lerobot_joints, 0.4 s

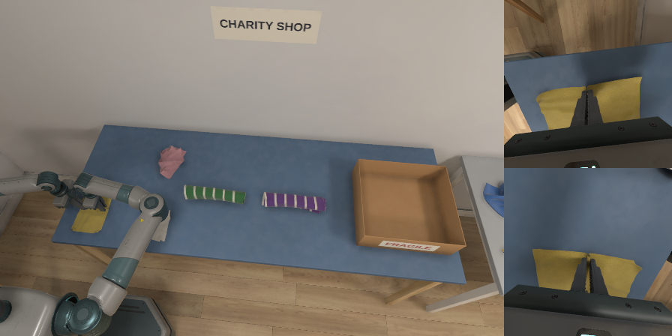R joints 87 17 -88 98 88 -85 -11, 578 23 835, 0 12 -99, -100 -4 0, 9. L joints 93 36 -96 109 92 -78 -16, 574 125 835, 1 -12 -99, 100 3 0, 3. Torso joints 594. Base. Camera 3 -807 2245, 53 7 -85, 10 -99 -2
{"right_j1.pos": 86.8, "right_j2.pos": 17.3, "right_j3.pos": -87.9, "right_j4.pos": 98.1, "right_j5.pos": 88.2, "right_j6.pos": -84.5, "right_j7.pos": -11.4, "right_grip.pos": 7, "left_j1.pos": 92.9, "left_j2.pos": 35.9, "left_j3.pos": -96.4, "left_j4.pos": 108.5, "left_j5.pos": 92.2, "left_j6.pos": -78.1, "left_j7.pos": -16.0, "left_grip.pos": 2, "t1.pos": 593.7, "forward.pos": 0.0, "left.pos": 0.0, "turn_left.pos": 0.0}

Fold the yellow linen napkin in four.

{"right_j1.pos": 87.8, "right_j2.pos": 17.4, "right_j3.pos": -87.1, "right_j4.pos": 98.4, "right_j5.pos": 89.5, "right_j6.pos": -85.6, "right_j7.pos": -11.2, "right_grip.pos": 4, "left_j1.pos": 94.0, "left_j2.pos": 36.1, "left_j3.pos": -95.5, "left_j4.pos": 108.7, "left_j5.pos": 93.6, "left_j6.pos": -79.3, "left_j7.pos": -15.8, "left_grip.pos": 4, "t1.pos": 593.5, "forward.pos": 0.0, "left.pos": 0.0, "turn_left.pos": 0.0}
